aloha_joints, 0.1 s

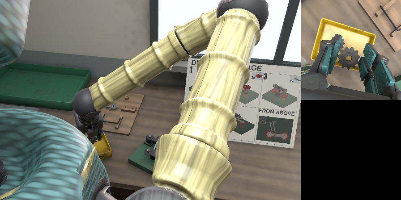R joints 111 18 54 126 -119 -51 -92, 585 86 101, 34 20 -92, 52 -86 0, 45. Torso joints 663. Camera -182 -251 897, 77 12 -62, 15 -99 -1
[1.935, 0.310, 0.936, 2.197, -2.079, -0.884, -1.598, 0.40, 0.663]

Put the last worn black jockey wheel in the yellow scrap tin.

[1.889, 0.302, 0.906, 2.166, -2.142, -0.869, -1.582, 0.31, 0.663]
